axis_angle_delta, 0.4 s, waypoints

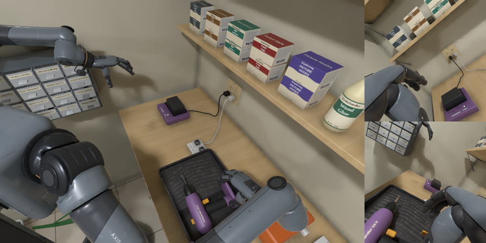R 257 -571 1067, 7 32 -94, 72 64 27, 58, tips 17 10 124, 27 84 125, 6 84 124, -16 84 121. L 534 -21 1243, 27 -21 -94, -74 58 -34, 94, tips 17 9 123, 29 -101 125, 6 -102 125, -18 -102 121. Camera -74 -513 1712, 67 22 -71, 32 -95 1

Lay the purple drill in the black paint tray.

done
